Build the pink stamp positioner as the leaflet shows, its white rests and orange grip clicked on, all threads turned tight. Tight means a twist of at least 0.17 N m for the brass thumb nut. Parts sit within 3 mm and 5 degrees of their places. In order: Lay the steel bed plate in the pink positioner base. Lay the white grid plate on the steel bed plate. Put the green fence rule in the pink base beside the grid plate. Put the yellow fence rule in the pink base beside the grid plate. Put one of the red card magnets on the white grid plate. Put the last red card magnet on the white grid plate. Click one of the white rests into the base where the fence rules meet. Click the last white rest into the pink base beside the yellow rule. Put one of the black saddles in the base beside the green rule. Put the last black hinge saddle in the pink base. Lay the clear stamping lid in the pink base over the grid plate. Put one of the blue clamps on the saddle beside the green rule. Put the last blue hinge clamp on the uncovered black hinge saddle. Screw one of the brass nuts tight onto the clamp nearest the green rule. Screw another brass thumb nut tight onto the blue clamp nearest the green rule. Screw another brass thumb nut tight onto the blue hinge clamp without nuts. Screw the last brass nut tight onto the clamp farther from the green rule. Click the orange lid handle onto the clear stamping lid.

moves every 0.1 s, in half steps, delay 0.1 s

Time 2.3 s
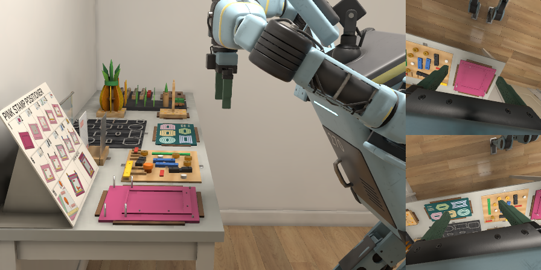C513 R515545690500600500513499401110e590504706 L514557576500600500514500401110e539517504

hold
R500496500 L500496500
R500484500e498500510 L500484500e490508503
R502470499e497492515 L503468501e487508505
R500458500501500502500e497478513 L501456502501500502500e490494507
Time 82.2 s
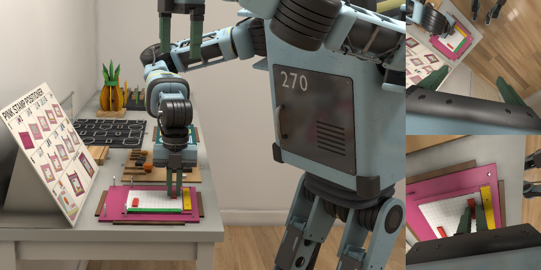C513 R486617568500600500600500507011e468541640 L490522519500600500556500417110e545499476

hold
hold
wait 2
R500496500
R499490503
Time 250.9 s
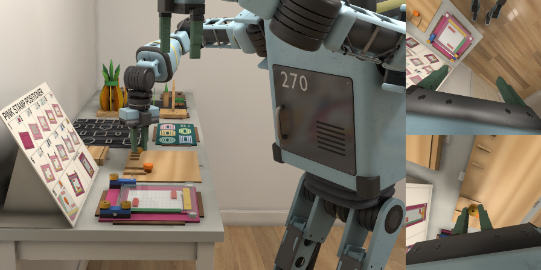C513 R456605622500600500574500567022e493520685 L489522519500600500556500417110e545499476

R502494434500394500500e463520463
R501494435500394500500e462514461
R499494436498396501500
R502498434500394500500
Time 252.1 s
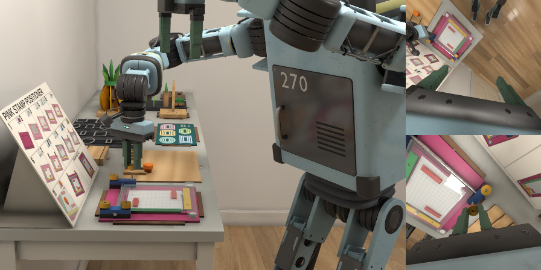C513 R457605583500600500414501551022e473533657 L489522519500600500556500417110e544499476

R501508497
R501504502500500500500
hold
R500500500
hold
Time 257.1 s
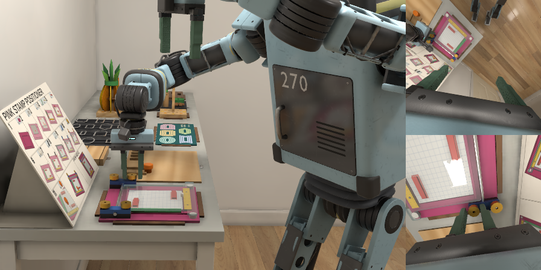C513 R457612583501600499401500488030e478548657 L489522519500600500556500417110e544499476

R500500500500452500500
R500500500500410500500
R500500500500390500500
R497500499500388500500e493484499
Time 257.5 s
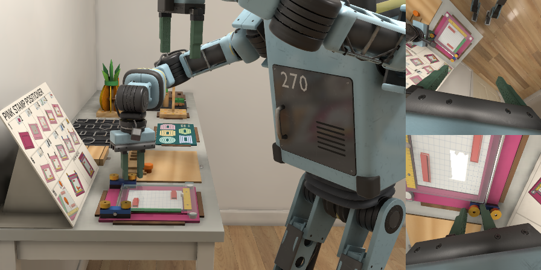C513 R457612583501600499416500446030e477548657 L490522519500600500556500417110e544499476

R498500501500386500500
R500500500500386500500
R502500499500386500500
R500500500500386500500
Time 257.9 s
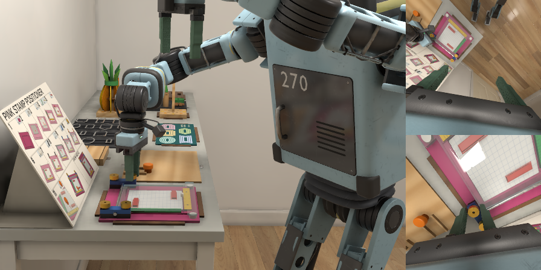C513 R457612582501600499486499401030e476545657 L490522519500600500556500417110e545499476

R501500502500386500500
R501500502500386500500e494486501
R500500500500386500500
R499500498500386500500
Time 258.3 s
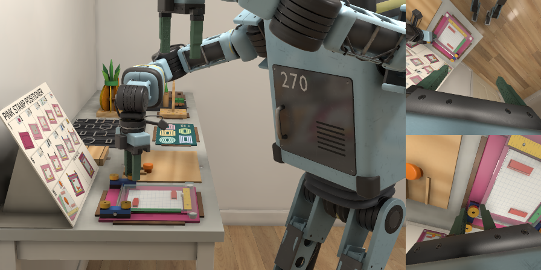C513 R457612583500600499566499425030e475543657 L489522519500600500556500417110e544499476

R500500500500388500500
R500500500500386500500
R500500500500386500500e495486498
R500500500500386500500
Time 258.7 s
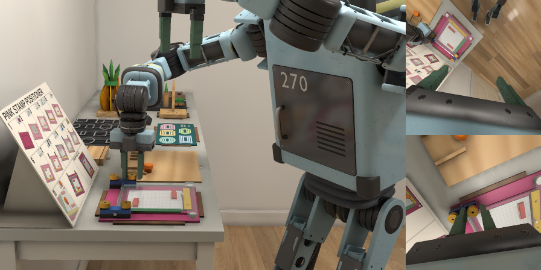C513 R457612582501600499600499500030e475541656 L490522519499600500556500417110e544499476

R498500501500386500500
R500502500500386500500
R500500500498386501500
R500500500500386500500
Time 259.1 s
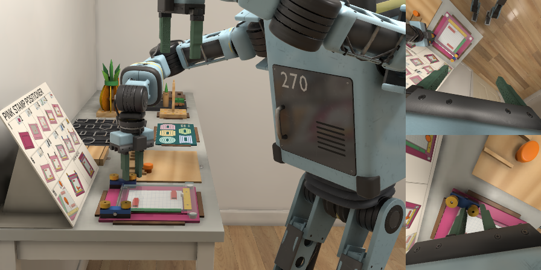C513 R457612582501600499565500576030e474539656 L489522519500600500556500417110e544499476

R500500500501386502500
R500500500500394500494e495486498
R500500500500434500500
R498498501500478500494
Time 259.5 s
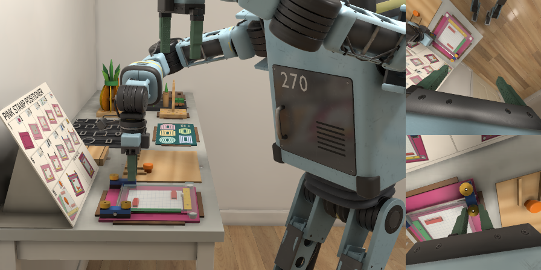C513 R457612582501600499492501600024e473537656 L490522519500600500556500417110e544499476

hold
R500500500500508500500
R500500500500548500500
R500500500500590500494
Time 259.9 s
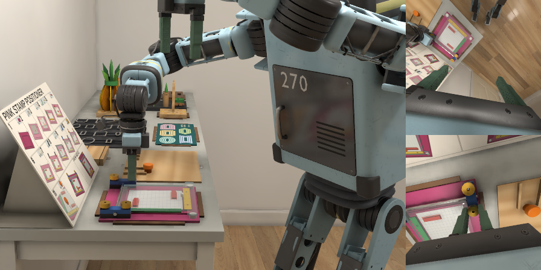C513 R457612582501600499495501600023e473537656 L490522519500600500556500417110e544499476

R500500500500610500500
R501500502500614500500
R501500502500614500500
R501500502500612500500e503504501
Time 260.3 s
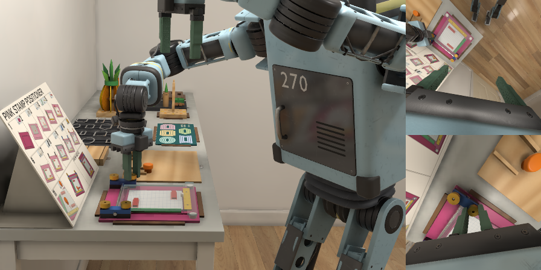C513 R457612582501600499569500572022e474539656 L489522519500600500556500417110e544499476

R501500502500614500500
R501500502500616500500
R501500502500614500500
R503500501500614500500
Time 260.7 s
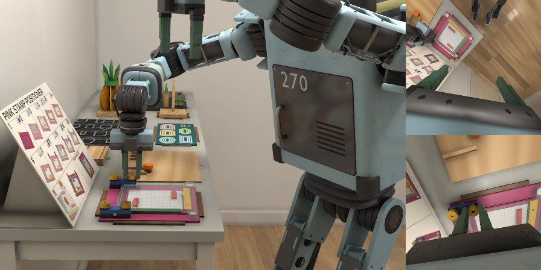C513 R457612582500600499600500495022e474541656 L489522519500600500556500417110e545499476

R503500501500614500500e501504502
R503500501500614500500
R503500501500614500500
R503500501499612498500
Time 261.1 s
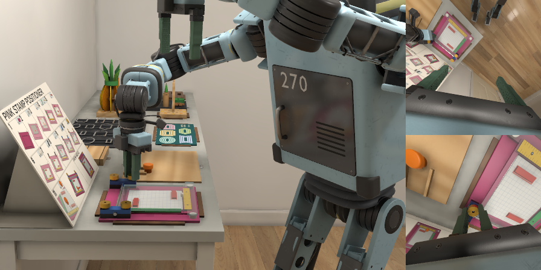C513 R456612582500600499562499421022e475542656 L489522519500600500556500417110e544499476

R503500501499614498500
R503500501500614500500e503506501
R504500500500614500500
R504500500499614498500
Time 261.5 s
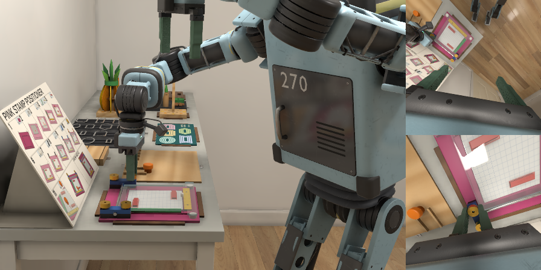C513 R456612583500600499481499402022e476545657 L489522519500600500556500417110e544499476

R504498498499614498500
R504498498500614500500
R504498498500614500500e504506500
R504498498500606500500
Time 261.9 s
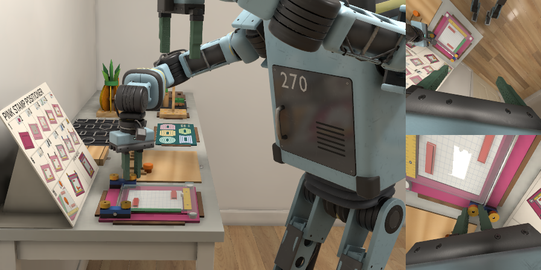C513 R456612583500600500414500450022e477548657 L489522519500600500556500417110e544499476

R504498498500566500500
R504498498500524500500
hold
hold
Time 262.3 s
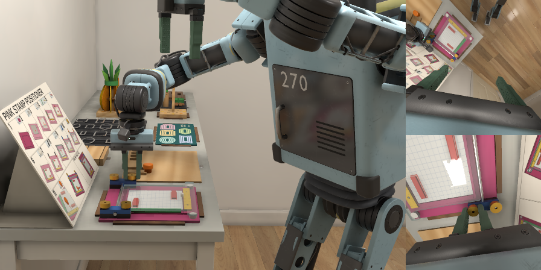C513 R456612583500600500401500488022e478548657 L489522519500600500556500417110e545499476

R504498498498500501510
R504498498498500501508
R502500499500498500500
hold
